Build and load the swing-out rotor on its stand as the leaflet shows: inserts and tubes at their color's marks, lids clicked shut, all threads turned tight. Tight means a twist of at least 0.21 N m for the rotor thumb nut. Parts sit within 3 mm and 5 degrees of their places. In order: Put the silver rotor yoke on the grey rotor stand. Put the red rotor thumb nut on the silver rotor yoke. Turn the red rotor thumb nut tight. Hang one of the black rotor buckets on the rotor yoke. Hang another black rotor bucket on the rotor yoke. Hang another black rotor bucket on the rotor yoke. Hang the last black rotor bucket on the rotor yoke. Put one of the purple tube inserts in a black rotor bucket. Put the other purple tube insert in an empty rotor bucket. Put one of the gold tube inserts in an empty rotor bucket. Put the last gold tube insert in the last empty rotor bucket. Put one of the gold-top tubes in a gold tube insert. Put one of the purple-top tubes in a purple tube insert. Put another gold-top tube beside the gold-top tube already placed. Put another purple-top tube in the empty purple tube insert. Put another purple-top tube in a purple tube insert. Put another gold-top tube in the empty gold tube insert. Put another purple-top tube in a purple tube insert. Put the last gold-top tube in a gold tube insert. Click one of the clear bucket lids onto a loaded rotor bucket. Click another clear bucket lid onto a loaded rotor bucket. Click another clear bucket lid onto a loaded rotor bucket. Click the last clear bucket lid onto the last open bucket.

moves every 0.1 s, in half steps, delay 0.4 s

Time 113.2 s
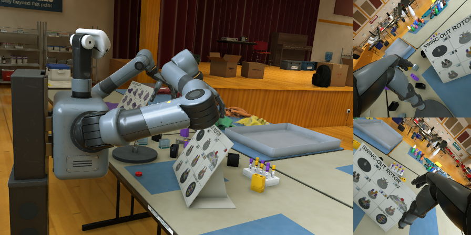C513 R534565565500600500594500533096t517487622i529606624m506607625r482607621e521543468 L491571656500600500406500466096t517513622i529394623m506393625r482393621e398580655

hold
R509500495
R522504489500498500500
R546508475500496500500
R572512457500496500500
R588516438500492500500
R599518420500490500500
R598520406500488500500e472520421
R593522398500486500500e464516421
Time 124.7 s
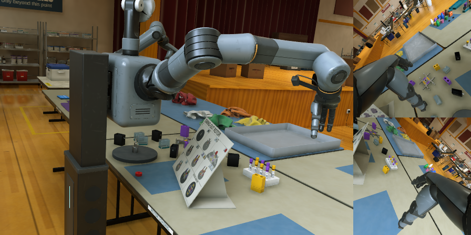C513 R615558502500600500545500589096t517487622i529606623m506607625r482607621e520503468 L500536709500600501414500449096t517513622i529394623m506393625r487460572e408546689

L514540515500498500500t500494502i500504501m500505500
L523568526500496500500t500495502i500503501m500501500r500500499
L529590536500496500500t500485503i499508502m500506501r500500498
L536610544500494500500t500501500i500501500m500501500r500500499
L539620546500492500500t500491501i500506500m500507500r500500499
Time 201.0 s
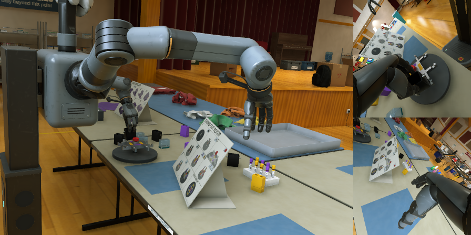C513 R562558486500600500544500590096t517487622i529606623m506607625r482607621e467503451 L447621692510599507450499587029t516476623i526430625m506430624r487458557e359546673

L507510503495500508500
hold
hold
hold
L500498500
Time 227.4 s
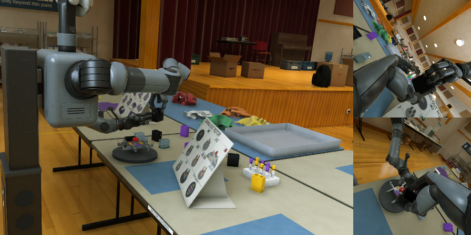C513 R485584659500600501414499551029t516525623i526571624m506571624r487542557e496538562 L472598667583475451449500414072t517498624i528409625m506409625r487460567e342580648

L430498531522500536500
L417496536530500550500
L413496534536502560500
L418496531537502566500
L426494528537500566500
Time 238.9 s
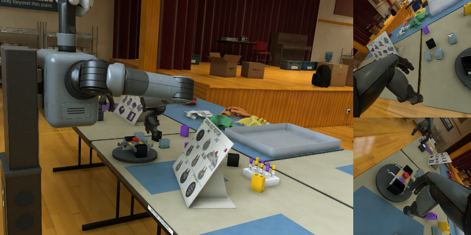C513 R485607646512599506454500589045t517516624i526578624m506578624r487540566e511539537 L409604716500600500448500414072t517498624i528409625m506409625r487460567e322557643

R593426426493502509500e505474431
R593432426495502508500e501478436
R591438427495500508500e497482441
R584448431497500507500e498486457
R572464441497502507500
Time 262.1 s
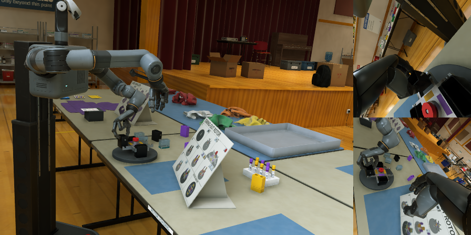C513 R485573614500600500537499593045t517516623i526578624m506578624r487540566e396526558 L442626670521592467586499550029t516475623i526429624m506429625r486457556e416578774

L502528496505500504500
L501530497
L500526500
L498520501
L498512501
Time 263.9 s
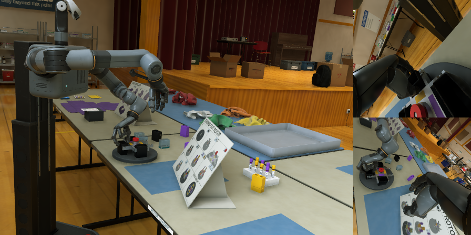C513 R485573614500600500537499593045t517516623i526578624m506578624r487540566e396526558 L442635669517594471586499550034t517477624i526426625m506426625r486457556e418581770

Lt500511500m500501500r500501504
Li500501500r500501503
Lt500512500
L505496504t500512501
L505484504t500512501
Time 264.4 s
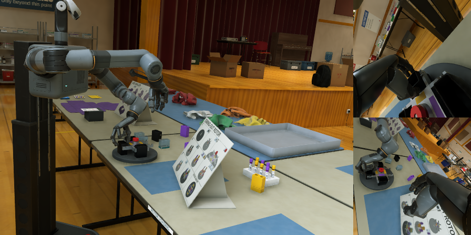C513 R485573614500600500537499593045t517516623i526578624m506578624r487540566e396526558 L442635668517594471587500550042t517480623i526422625m506422624r487459564e417581770

L509468507t500513501
L518448510502498499500
L532434518504498502500t500498500
L557438540508496505500t500492500
L583454564509494507500
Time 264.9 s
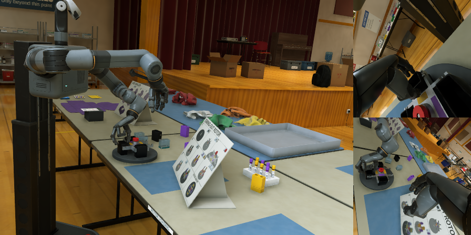C513 R485573614500600500537499593045t517516623i526578624m506578624r487540566e396526558 L442632668517594471587500550048t517487624i526422625m506422625r487460566e418581770

L596474582509492507500t500495500
L596490594511490507500
L589502605514490508500
L578510610514490508500
L569516615514490508500
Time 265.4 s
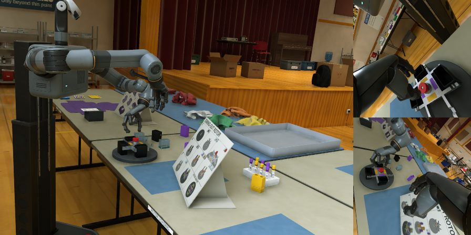C513 R485573614500600501537499593045t517516623i526578624m506578624r487540566e397526558 L457618680515596477584499554047t517486624i526422625m506422625r487460566e423573773

L559520621513490511500
L546524624513490511500
L534526627512490509500
L519526624511492507500
L507524620510492505500
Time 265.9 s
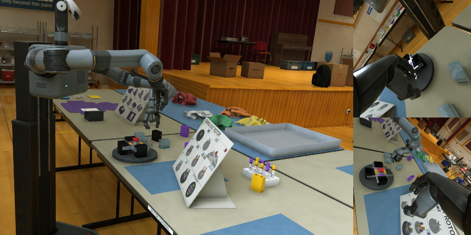C513 R485573614500600500537499593045t517516623i526578624m506578624r487540566e396526558 L479620710509599489579499561046t517485624i526422625m506422625r487460566e424565777

L494518599508494505500e487480517
L486514578507496503500
L489508551505498501500
L490504530
L494502513
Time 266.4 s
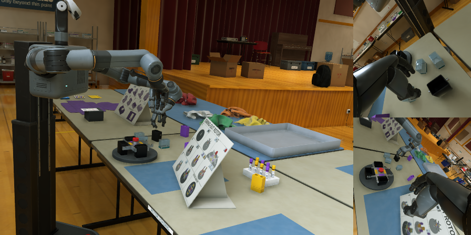C513 R485573614500600500537499593045t517516623i526578624m506578624r487540566e396526558 L485626744502600499573500568046t517485624i526422625m506422625r487460566e423561780

hold
hold
L499514498
L499530498500498500500
L499542498
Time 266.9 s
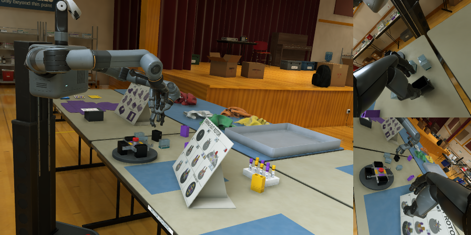C513 R485573614500600500537499593045t517516623i526578624m506578624r487540566e396525558 L482628754501600501573499569046t517485624i526422625m506422625r487460566e420558783

L499544498
L500536500
L500522500
L500510500
hold
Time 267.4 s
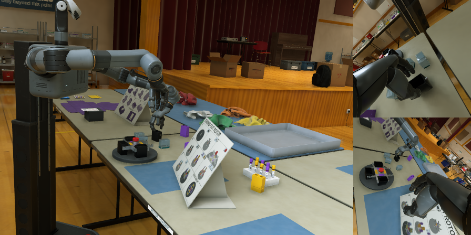C513 R485573614500600500537499593045t517516623i526578624m506578624r487540566e396525558 L482635754500600501572499569046t517485624i526422625m506422625r487460566e420561782

hold
Lt500497500i500503500m500503500
Lt500492500i499508500m500509500
Lt500488500i499512500m500513500
Lt500492500i499508500m500508500
Lt501489498i500504499m500504498r500500499
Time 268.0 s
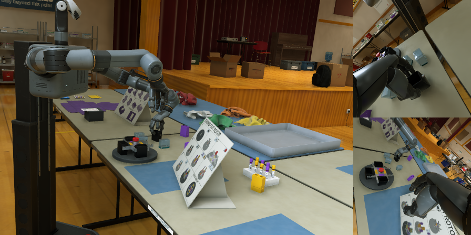C513 R485573614500600500537499593045t517516623i526578624m506578624r487540566e396525558 L482639754500600501572499569045t517484624i526423625m506423625r487460566e420563780

Lt503473491i499511496m500510494r500500497
Lt505459482i499518493m500518491
Lt504461483i498520493r500500497
L499496498t504460483i498523493m500521491r500500497
L499486498r500500497
L498474497r500500497
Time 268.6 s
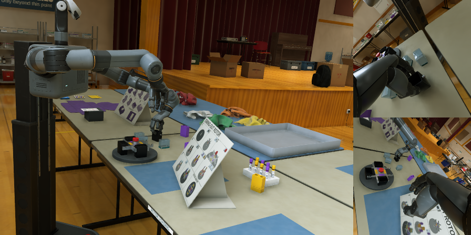C513 R485573614500600500537499593045t517516623i526578624m506578624r487540566e396525558 L482639754500600501572499569030t517476624i526430625m506430624r487460565e420563780

L497462479500502500500
L494454455497504499500t506460483i498522493r500499497
L490448425496508498500
L485448402496510498500e509490499
L482452385495514496500m500521492r500499499
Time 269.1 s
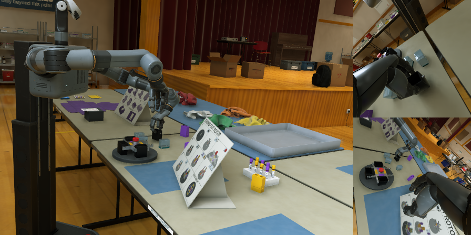C513 R485573614500600500537499593045t517516623i526578624m506578624r487540566e396525558 L482635753501600501572499569029t516476623i526430624m506430624r487460560e420561782

L482456380493514497500
L484462379493514497500
L484468379492516495500
L485478381492514495500
L485486390493510497500
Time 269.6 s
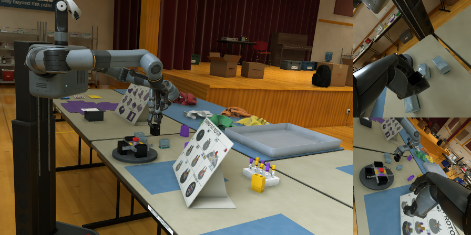C513 R485573614500600500537500593045t517516623i526578624m506578624r487540566e396526558 L479624732503600498578499563029t516476623i526430624m506430624r487459557e421560781

L487496408495508499500
L490506429497506499500
L493510453497504499500
L496508474
L497504490
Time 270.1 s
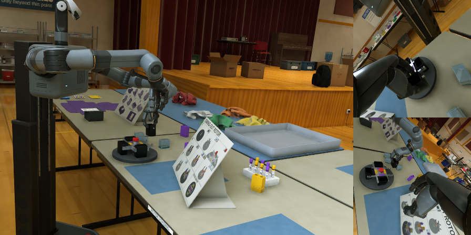C513 R485573614500600500537500593045t517516623i526578624m506578624r487540566e396526558 L475616699506600492585499553029t516476623i526430624m506430624r487458557e430567771

hold
hold
hold
Lt507460483r500499499
hold
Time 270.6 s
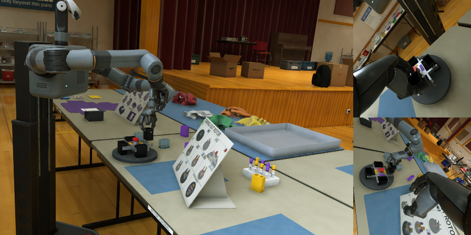C513 R485573614500600500537499593045t517516623i526578624m506578624r487540566e396526558 L473618687506599490587499550029t516476623i526430624m506430624r487458557e433570765

hold
L501506502500498500500
L499512503
L498512501499498498500
L500510500
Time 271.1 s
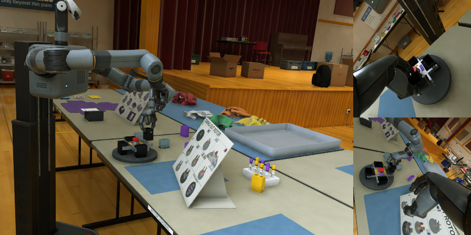C513 R485573614500600500537499593045t517516623i526578624m506578624r487540566e396526558 L473618687506599490587499550029t517476623i526430624m506430624r486457556e433570765

L499508503500500500500
L496508505
L497508502
L500510500
L502514496507500503500
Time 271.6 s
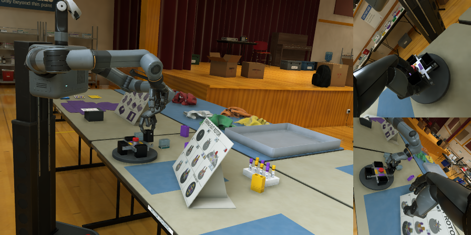C513 R485573614500600500537499593045t517516623i526578624m506578624r487540566e396526558 L473621688507599490586499551029t517476623i526430624m506430624r486457556e432571765

L502514492510500505500
L503508493508500505500
hold
hold
hold
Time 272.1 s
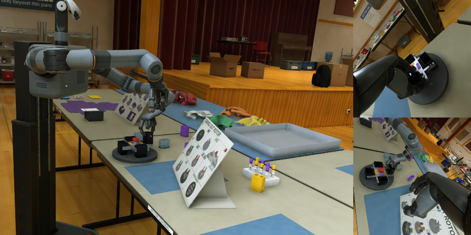C513 R485573614500600500537499593045t517516623i526578624m506578624r487540566e396526558 L473624688505600493586499551029t517476623i526430625m506430624r486457556e433572764

hold
L502502496505500501500
L503508493509500504500
L503518493508500505500
L502528496
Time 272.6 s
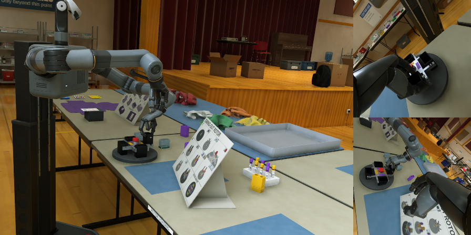C513 R485573614500600500537499593045t517516623i526578624m506578624r487540566e396526558 L473625687504600495586499551029t517476623i526430625m506430624r486457556e434572762

L500530500503500501500
L498528501
L499520498
L500512500
L500504500
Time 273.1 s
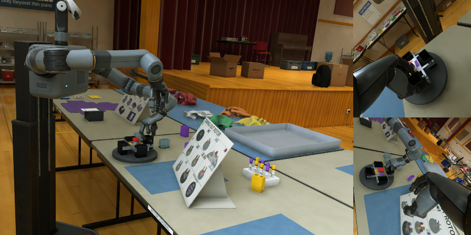C513 R485573614500600500537499593045t517516623i526578624m506578624r487540566e396526558 L474630686501600501586499551029t517476623i526430625m506430624r486457556e436574758

hold
hold
R497506488500502500500 Lt504469489i499517495m500516494
R496512470500504500500 Lt501489498i500506499m500506499
R491524442500510500500 Lt500501500i500499500m500499500
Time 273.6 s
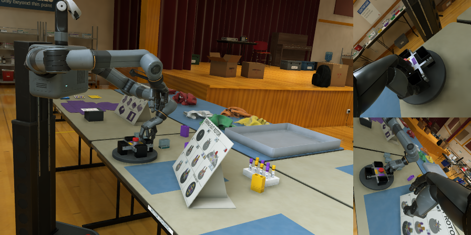C513 R485573614500600500537499593045t517516623i526578624m506578624r487540566e396526558 L474634686501600501586499551029t517476623i526430625m506430624r486457556e436575757

R487534417500518500500 Lt500501500i500499500m500499500
R484542400500524500500e450506472 Lt500501500i500498500m500498500
R485544397500526500500e448502475 L500496500t500501500i500498500m500498500
R486538410500522500500e464504482 L500484500t501506500i501495500m500495500r500501502
R487532428500516500500e471508487 L501472502498498501500t501508500i501494500m500494500r500501505
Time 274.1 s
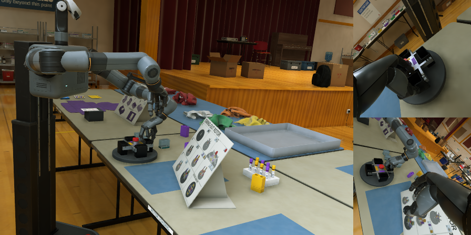C513 R484577605501600500542499591045t517516623i526578624m506578624r487540566e393527555 L474634687501600501586499551033t517478624i526429625m506429625r486457556e436575757

R493520453498508501500e487504494 L511464503498490501500t500505500i500496500m500496500r500501505
R496512470498504501500 L527464507500480500500t500501500i500499500r500501505
R497506488 L554470512500462500500r500501505
L576480517500442500500r500501505
L585488517500428500500e499488514
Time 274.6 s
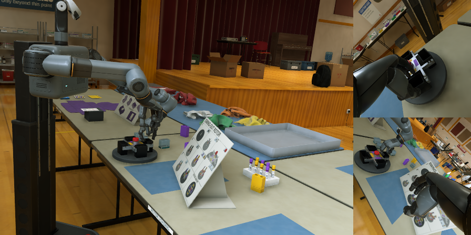C513 R480587580500600501559499580045t517516623i526578624m506578624r487540566e381529549 L475629687501600501584499554047t517485624i526422625m506422625r487458560e436573758

R501498502 L583494518500422500500
L584496520500418500500
L580498517499418498500
L579502515501418497500
L580502517501418497500
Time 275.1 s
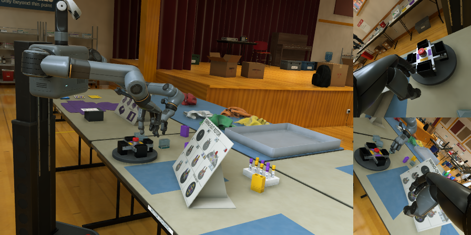C513 R480588578500600500560500580045t517516623i526578624m506578624r487540566e380529549 L494623691500600501544499590046t517484624i526422625m506422625r487459566e436570761

L581504519499422498500
L580506517499428498500
L573508512501442497500
L563510511502456499500
L545508508502472499500
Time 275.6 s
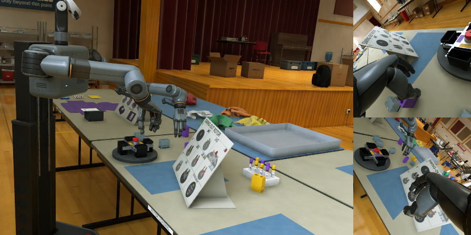C513 R480588578500600500560500580045t517516623i526578624m506578624r487540566e380529549 L516624696499600501469499595046t517484624i526422625m506422625r487459566e435571762

L526506505501486497500
L510502501501494497500
hold
hold
hold
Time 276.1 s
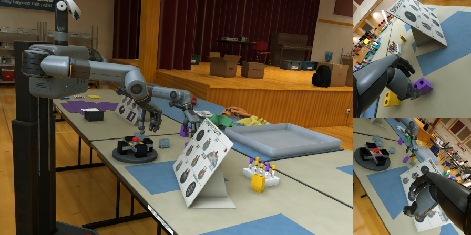C513 R480588578500600500560500580045t517516623i526578624m506578624r487540566e380529549 L531625699499600501438499578046t517484624i526422625m506422625r487459566e438572757

L500514500t500497500i500503500m500504500
L500530500t500494499m500503499
L498542501t501482497i499509499m500509498r500500498
L500546500t500497500i500502500m500503500r500501500
L499538498t499504501i500499500m500499501r500500501
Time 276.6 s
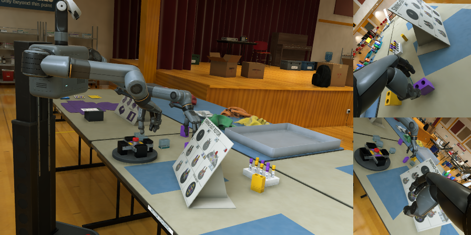C513 R480588578500600500560500580045t517516623i526578624m506578624r487540566e380529549 L531626699500600501437499578046t517484624i526423625m506422625r487459566e438573757

L500522500
L500510500m500498500
hold
hold
hold
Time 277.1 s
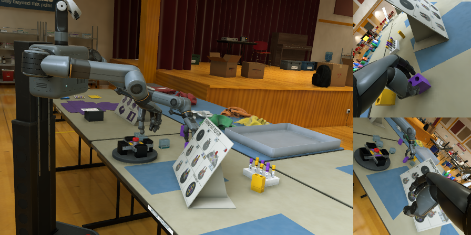C513 R480588578500600500560500580045t517516623i526578624m506578624r487540566e380529549 L531636699500600501437499578035t517479624i526427625m506427625r487460567e437576754

Lt500493500i499506500m500506500
Lt500487500i499511500m500511500
Lt500488500i499512500m500512500
Lt501491498i500504499m500504499r500500499
Lt503476491i499509496m500509495r500500497
Lt505461482i499516493m500515491
L500492500t505461481i498519493m500518491r500500497
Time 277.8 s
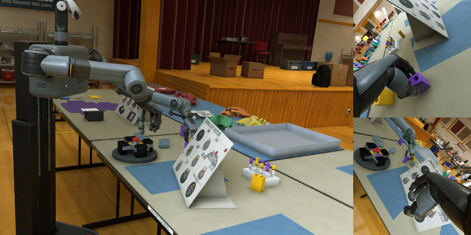C513 R480588578500600500560500580045t517516623i526578624m506578624r487540566e380529549 L531637699500600501437499578028t516475624i526431625m506431625r487459567e437576754

L497478499t505462482i498522493m500521491r500500497
L484462493499500498500r500500497
L463452480498502497500r500500497
L433446466498504497500r500500497
L407444451499506494500
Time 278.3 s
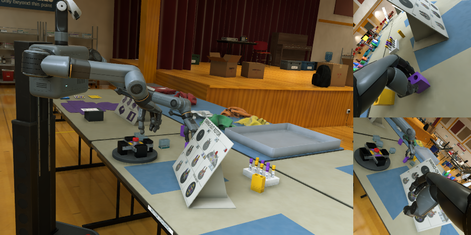C513 R480588578500600500560500580045t517516623i526578624m506578624r487540566e380529549 L531636699500600501437499578022t516471623i525432624m506432624r487459564e437576754

L391444442497508490500r500499497
L384448439497510490500
L380454437497510490500
L380462437497510490500r500499499
L379468435497510490500
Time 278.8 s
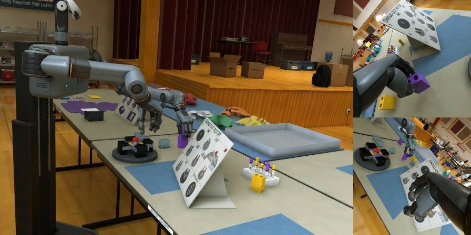C513 R480588578500600500560500580045t517516623i526578624m506578624r487540566e380529549 L515622690505600500440503580022t516471623i525433625m506432624r487459559e427576766

L383476437497508490500
L396486443496506493500
L414498454498506497500
L437506465499504498500
L462510479499502498500
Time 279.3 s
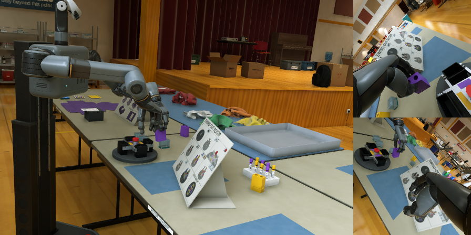C513 R480588578500600500560500580045t517516623i526578624m506578624r487540566e381529549 L486612674515599496447511584022t516471623i525433625m506432624r486458557e418580771

L479508489
L493504497498502501500
hold
L500500500
hold
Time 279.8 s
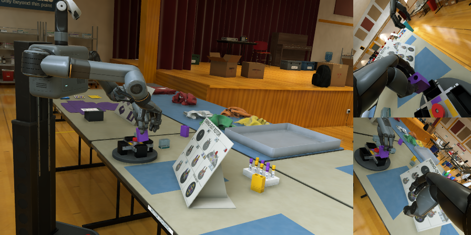C513 R480588578500600500560500580045t517516623i526578624m506578624r487540566e380529549 L465612662519598494451515586022t516471623i525433625m506432624r486458557e411587768

hold
L499504503497500499500
L498508504496500498500
L498510504496500498500
L500510500
L500512500
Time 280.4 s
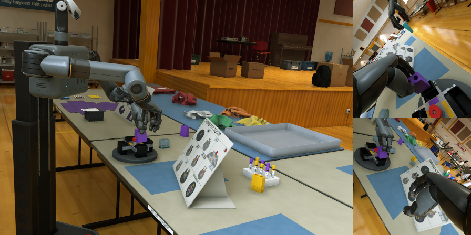C513 R480588578500600500560500580045t517516623i526578624m506578624r487540566e380529549 L464612662519598493452516586022t516471623i525433625m506432624r486458557e411587768

L500512500
L497506502t507462482i498522492
L492502502
L492502502
L494504501
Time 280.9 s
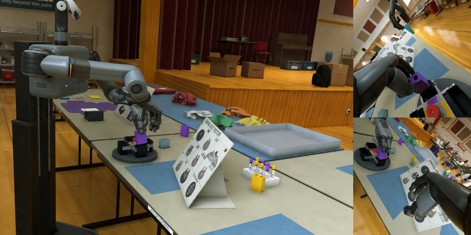C513 R480588578500600500560500580045t517516623i526578624m506578624r487540566e380529549 L464615662520598490452518586022t516471623i525433625m506432624r486458557e408588769

L498506501
L502510499501500502500
L508512498502500508500
L513514495507500515500
L515518493509500518500
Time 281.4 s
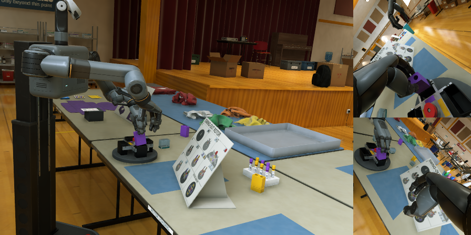C513 R480588578500600500560500580045t517516623i526578624m506578624r487540566e380529549 L463616663520598490452518586022t516471623i525433625m506433624r486458557e406588769

L515520493508500516500
L510512497503500510500
hold
hold
hold
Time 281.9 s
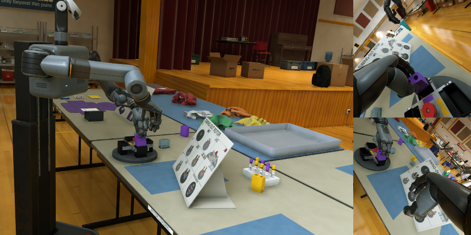C513 R480588578500600500560500580045t517516623i526578624m506578624r487540566e380529549 L465620662511599495451510586022t516471623i525433625m506433624r486458557e412588767

hold
L502502499502500503500
L503508498502500508500
L503518498502500508500
L504526500
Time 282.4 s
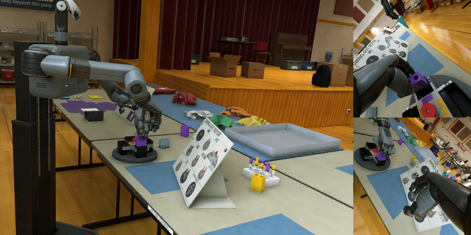C513 R480588578500600500560500580045t517516623i526578624m506578624r487540566e380529549 L466622662506600496450507586022t517471623i525433625m506433624r486458557e414588765

L502528499
L500526500
L498520501500500500500
L500512500
hold
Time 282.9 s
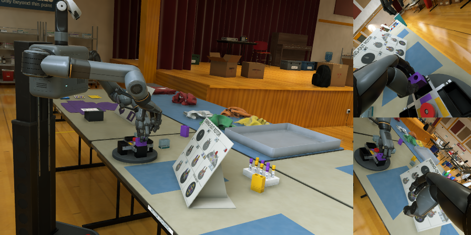C513 R480588578500600500560500580045t517516623i526578624m506578624r487540566e380529549 L467626662502600498450503587022t517471623i525433625m506433624r486458557e415588764

L500502500
hold
hold
Lt503480494i499511497m500511496
Lt499500500i500501500m500501500
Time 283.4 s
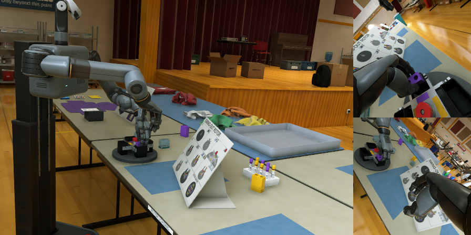C513 R480588578500600500560500580045t517516623i526578624m506578624r487540566e380529549 L467630661502600498450503587022t517471623i525433625m506433624r486458557e414589763

Lt500501500i500499500m500499500
Lt500501500i500498500m500498500
Lt500501499i500498500m500497500
Lt500501499i500497500m500497500
L500500500t500508500i501493500m500491501r500501504
Lt500507500m500494500r500501505
Li500498500m500497500r500501505
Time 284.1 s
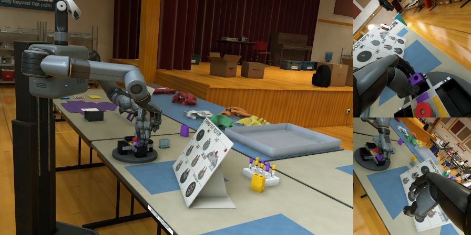C513 R480588578500600500560500580045t517516623i526578624m506578624r487540566e380529549 L467630661502600498450503587026t516474624i526431625m506432624r486458557e414589763

Lt500501500m500501500r500501505
Lr500501505
hold
hold
L500498500r500500501
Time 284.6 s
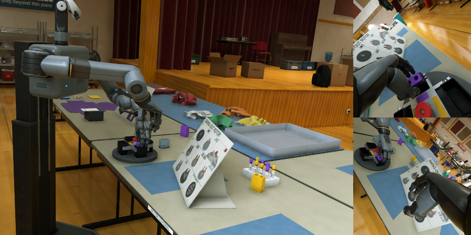C513 R480588578500600500560500580045t517516623i526578624m506578624r487540566e380529549 L467630661502600498450503587040t516481623i526424625m506424624r487459561e414589763

L500490500
L498478501
L502470508500498500500
L510468520500494500500
L522472545500486500500
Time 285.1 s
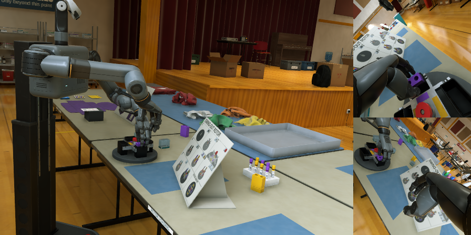C513 R480588578500600500560500580045t517516623i526578624m506578624r487540566e380529549 L467630661502600498450503587039t516481623i526426625m506425625r487460566e414589763

L535482577501478502500
L545488602501468502500
L553494615500458500500
L556496620502452499500
L556500620503446501500
